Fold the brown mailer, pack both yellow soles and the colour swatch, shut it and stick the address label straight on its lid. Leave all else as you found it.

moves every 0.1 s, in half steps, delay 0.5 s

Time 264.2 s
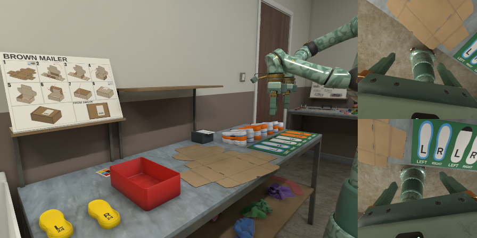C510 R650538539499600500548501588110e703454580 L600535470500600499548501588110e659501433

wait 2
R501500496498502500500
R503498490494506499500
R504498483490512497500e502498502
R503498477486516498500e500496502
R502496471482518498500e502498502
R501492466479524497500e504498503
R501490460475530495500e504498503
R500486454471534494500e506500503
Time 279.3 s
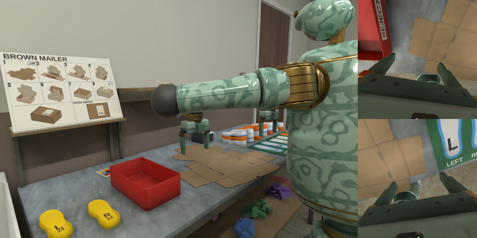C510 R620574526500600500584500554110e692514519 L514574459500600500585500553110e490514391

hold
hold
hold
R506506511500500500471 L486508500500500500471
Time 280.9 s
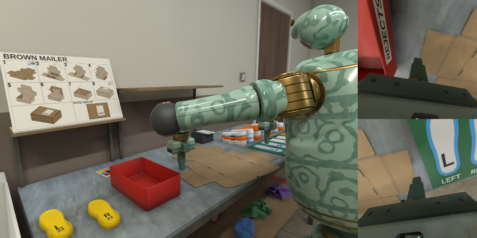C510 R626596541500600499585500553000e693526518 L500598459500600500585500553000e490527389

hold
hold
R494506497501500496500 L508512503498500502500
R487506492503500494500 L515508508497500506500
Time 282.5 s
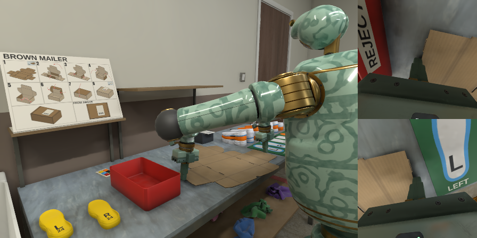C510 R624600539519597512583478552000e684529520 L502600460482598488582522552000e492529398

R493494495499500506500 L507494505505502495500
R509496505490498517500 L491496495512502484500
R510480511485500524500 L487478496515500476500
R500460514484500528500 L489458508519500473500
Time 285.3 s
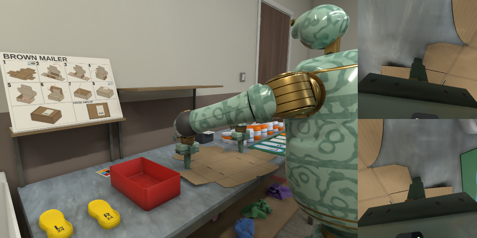C510 R590606549504600503584495554000e652535518 L508606494497600498584504554000e507536425

R473450479515498476500 L530450516485500524500
R467454478515498476500 L535454520485500524500
R469466478512500482500 L533466520488500518500
R476480483505500493500 L526482515495502509500
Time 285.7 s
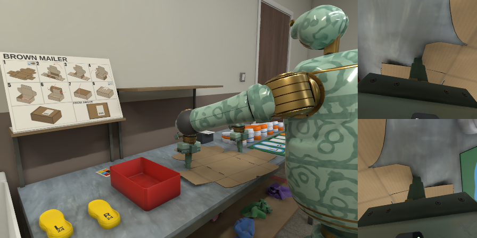C510 R589603549512599507584486553000e649533518 L508604494489599492583513553000e508533428

R498498498492500513500 L502498502508502487500
R520514512478498535500 L482512488522502465500
R530532516468500551500 L471530480532500449500
R530536516465500555500 L471536480537500445500
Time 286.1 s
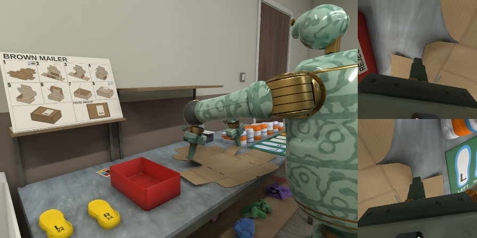C510 R585592546532593520579463549000e637527515 L513593497469593480578537550000e515527438

R520524512477500537500 L480524487526500464500
R507508507492500515500 L489508495510500487500
hold
hold
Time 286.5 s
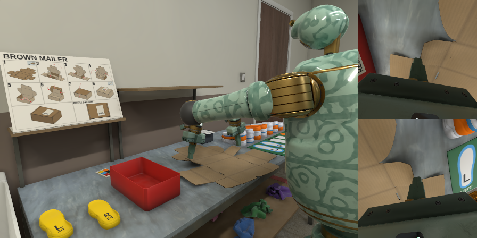C510 R589597548506600503584493554000e650530519 L509597494495600496584506554000e507530428

R502498498
hold
L502498500
hold
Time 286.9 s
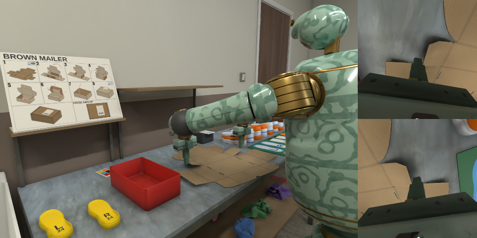C510 R591599550494600496584507554000e658534520 L507599493506600504584493553000e502534420

L502498498
hold
hold
hold
R496522497487500520500 L504522503512500480500
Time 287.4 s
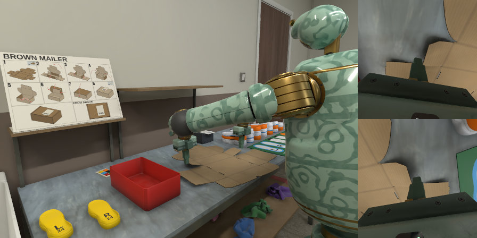C510 R591599550495600496584507554000e658534520 L507599493506600504584493553000e502534420

R489540493477500537500 L509540507524500465500
R485532490482502531500 L513532508520500469500
R480506487490502517500 L518506512512500484500
R482484486 L520484512
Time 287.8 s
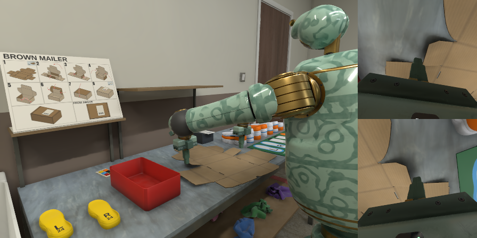C510 R591599550495600496584507554000e658534520 L507599493506600504584493554000e502534419

R482472486 L520470512502500498500
R476466483 L526466515
R469466480 L533466518
R465468476502500498500 L537468521498500502500
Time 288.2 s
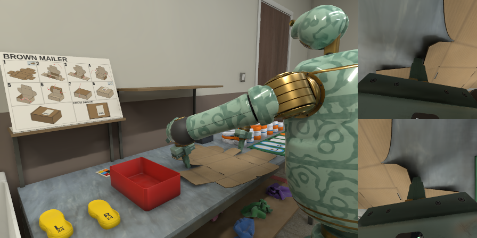C510 R588604548475595484581530551000e662540518 L510605495526595516581470551000e502540415

R462468475505500493500 L537466523495500507500
R458474473507500491500 L544474524493500509500
R458482473507500489500 L544480526493500511500
R473490481 L528490516
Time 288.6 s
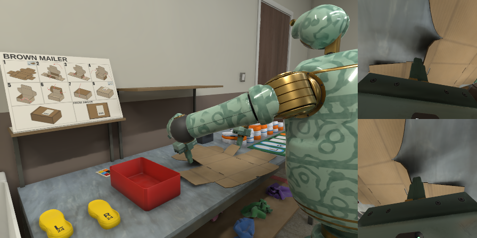C510 R583597545474595483580531551000e660537519 L514598498526595517580469551000e502538417

hold
hold
hold
hold
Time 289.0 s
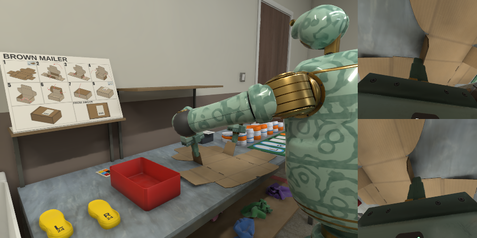C510 R574592539481597488582523552000e652533519 L524592504519597512582477552000e506534425

R480502487495500509500e496500499 L517502510505500491500
R460506473490500515500 L533506520510500485500
R453518468493500511500 L542518525
R456528470 L542528525
R465538476 L537536521502500500500
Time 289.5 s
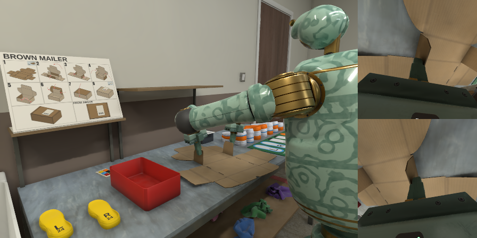C510 R573592539480597487582523552000e651533519 L524592504520597512582477552000e506533426

R475540481 L526540517
R484536488 L517538510
R491526493 L511526507
R496496497 L504496501
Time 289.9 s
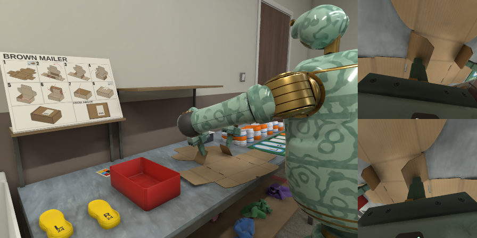C510 R563596532475595483580530551000e646536516 L533597510526595516580470551000e510537429

R500466500 L500462498500500500500e488476500
R507426505503500496500 L493426495497500504500e478454501
R513402506505500491500 L489402491493500509500e476440505
R513412506508498487500 L490412489492502513500
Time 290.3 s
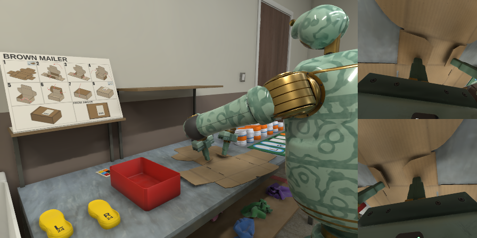C510 R560603530475595484580530551000e641539513 L536604512526595516580469551000e515541431

R510438503512490486500 L498440486490506515500
R503468494519458491500 L526470468488522518500
R500490486524426499500 L554490448490540519500
R497500480523406503500 L579504425492560519500
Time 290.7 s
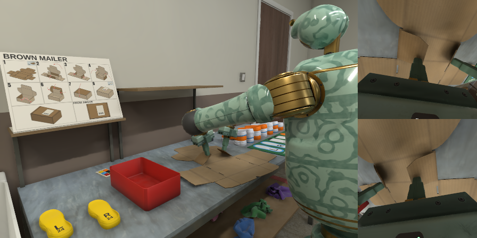C510 R562587531478597486581526552000e643532516 L535587511522597514582474552000e511533432

R493504481519396506526 L597506410494574519500
R485514482515398504500 L604508405496580515500
R478528485510406503540 L605510409499580510500
R472546486508414501540 L606520413499582506500
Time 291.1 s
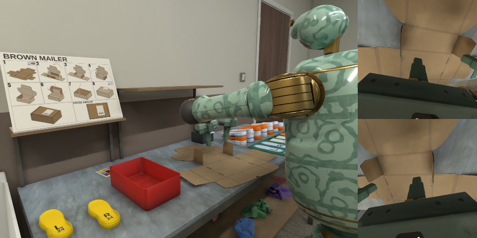C510 R562582530486599495557512582000e641527517 L542582503510599504593489534000e510526433

R470560486506420503540 L608530419498584502500
R476560489504436503534 L611542425498586498500e545554520
R483554492504456501500 L608550429500582498500e553564519
R491544495502478502500 L589554442500566498500e550560514
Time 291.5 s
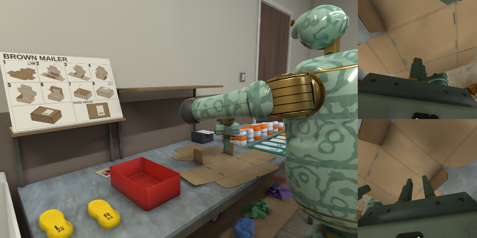C510 R559586526487599494487504599063e638532515 L564584484500600501597500477000e510527433

R498536498 L565554455500546500500e543554504
R500526500 L537548473500524500500
R500518498 L516542486
L505526493
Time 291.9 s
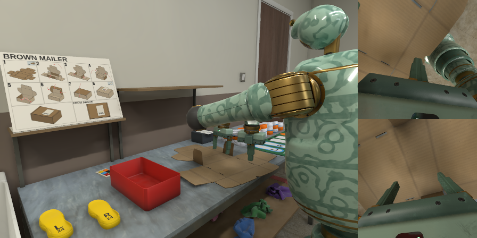C510 R554597524489599492449501586100e630538508 L584592470500600500571500429000e519537438

hold
hold
hold
hold
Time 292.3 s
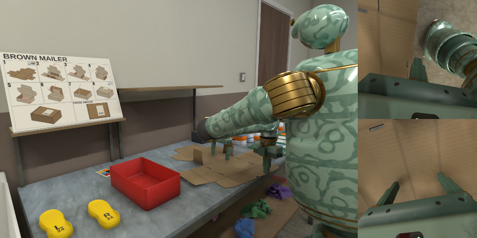C510 R554604524488599492446501584100e629541506 L593603463500600500553500415000e526546437

hold
R502510500 L498508500
R502520500 L498516500
L497514504
R502516498 L492508513
L488504518
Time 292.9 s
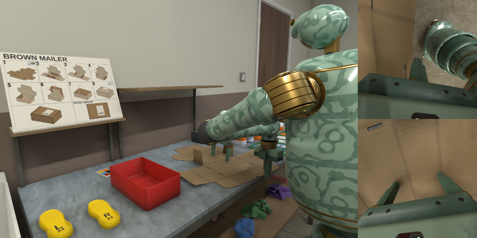C510 R554604524488599492447500585100e629541506 L593604463500600500554500416000e526547437

L490498515502500500500
L493490509506500503500
L497480504513500508500
L497472506526500517500
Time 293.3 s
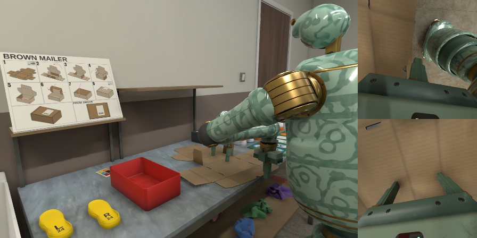C510 R554605524488599493447500585100e628541505 L592607464500600500554500416000e526548436

L495468509535500522500
L492468513535500522500e516474526
L492478513522500515500e512484517
L493490511
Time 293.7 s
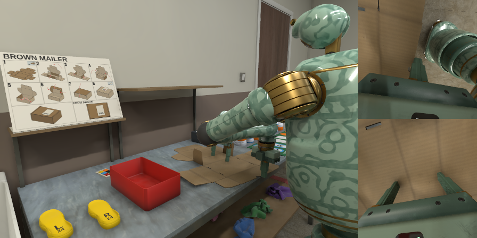C510 R554605524488599493447500585100e628541505 L591604466496600507554508416000e526547437

hold
L495498509502500502500
hold
L495498509
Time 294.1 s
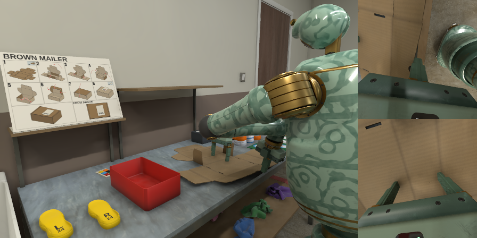C510 R554605524488599492447501585100e628541505 L590599467484595526551531420000e528542441

L490490515
R502518498 L485480524
L478474533507500505500
L475474540511500509500
L470478548515500510500
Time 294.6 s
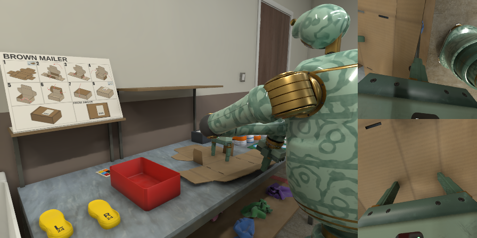C510 R554605524488599492447501585100e628541505 L590599467483595527551531420000e528542442

L467486553517500510500
L467488553515500508500
L466492551511500507500
L465500555e489510489
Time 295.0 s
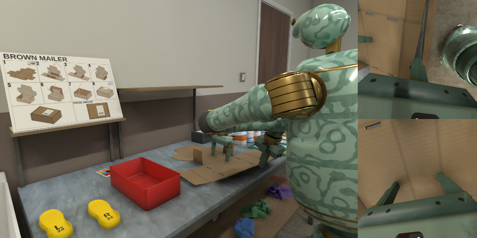C510 R554605524488599493447500585100e628541505 L587593473480593531549537421000e527537443

L463510557
L465522553
L470528544
L480524529
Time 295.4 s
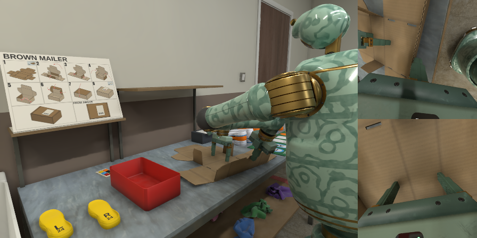C510 R554605524488599493447500585100e628541505 L580590483475589539547547425000e525535443

L490512515
L498478500491500495500
L504446487482496486512
L499434474473484475500
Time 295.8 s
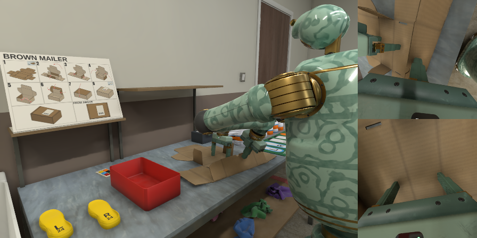C510 R554605524488599493447500585100e628541506 L574594493475589539547546425000e523538440

L489438465468470470540
L477454461474454469533
L470472460482444470500
L466482460488440473500
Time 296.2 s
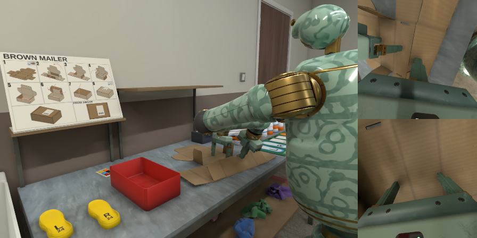C510 R554605524488599493447500585100e628541506 L575588492481593531552537423012e522535441

L464486458491434475520
L464498438492418483500
L465510416493402493516e455478448
L469518403492396497500e459480447
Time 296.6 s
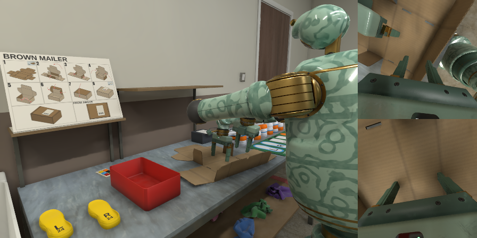C510 R554605524488599493447500585100e628541506 L569579483495599512581511443045e514526437

L475522404490402497507e465486450
L482520422492422497500
L489514445494446497500
L494508471496470499500
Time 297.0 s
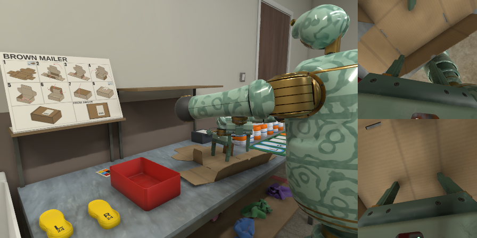C510 R554605524488599493447500585100e628541506 L563579471500600507600501493081e503522426

hold
hold
hold
hold
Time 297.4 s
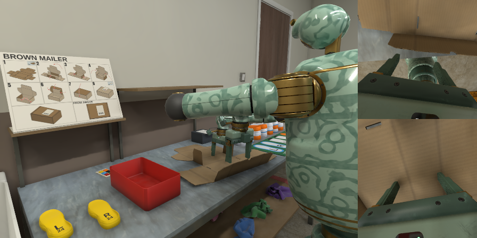C510 R554605524488599493447500585100e628541506 L559583454499600503587499550088e497520416

hold
L499502504
hold
L498502502
hold
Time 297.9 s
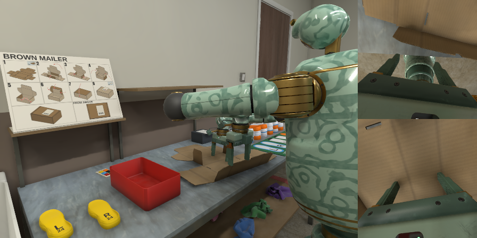C510 R554605524488599493447500585100e628541506 L559583453499600502584500554088e497520416

hold
L498532502506500503500
L497566504511500509500
L497582506515500510500
L494580513515504508500
L482556533511518505500
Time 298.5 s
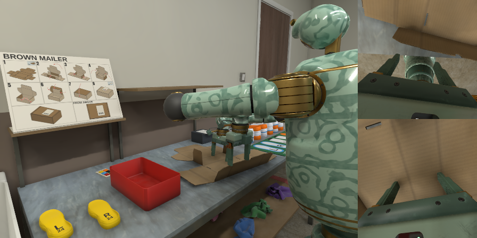C510 R554605524488599493447500585100e628541506 L558583453499600502584500554088e497520416

L470528550504532503504
L468508551499542506500
L473500542495548509496
L485496538495556511500
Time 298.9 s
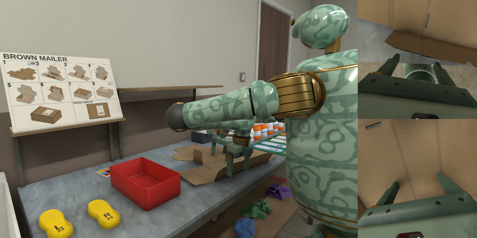C510 R554605524488599493447500585100e628541506 L557601455493599512586500551088e499532415

L493494539495562511486
L503494538495568509500
L512496533495572509479
L520498526495574511500
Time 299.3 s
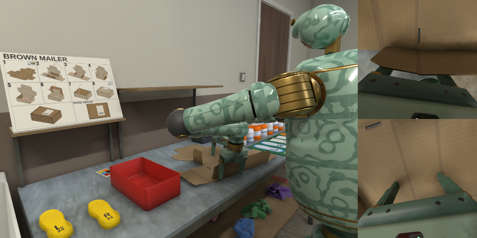C510 R554605524488599493447500585100e628541506 L551602465492599513598505521088e499533415

L523500521495574511490
L526502513495572511477
L525502505495568509473
L524502499497558506500
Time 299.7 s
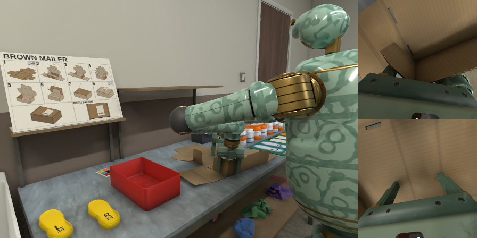C510 R554605524488599493447500585100e628541506 L553601472492599512595511470053e502531420

L522502495499546506492
L515504492501526504500
L509504493500510500511
hold
